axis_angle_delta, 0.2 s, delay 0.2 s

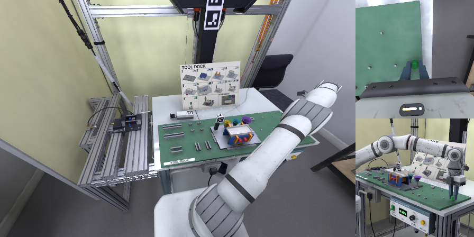R 395 -643 38, 0 -1 -100, 0 -100 1, 19. Camera 5 136 562, 71 -12 -70, -16 -99 0

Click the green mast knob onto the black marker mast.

position: 0.5 7.2 4.9; rotation: -0.85 -0.53 0.06 0.1; gripper: 0.0
